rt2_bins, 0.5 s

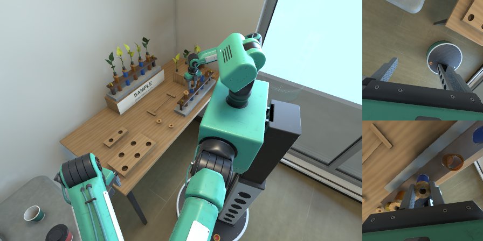R 368 -494 1001, 1 -1 -100, -68 -73 0, 32. L 364 434 1221, 0 0 -100, 0 -100 0, 110. Base. Camera 66 548 1852, 23 -62 -75, -94 -35 0

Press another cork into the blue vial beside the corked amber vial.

0 129 127 135 128 128 128 254 129 127 128 128 128 128 0 128 128 128
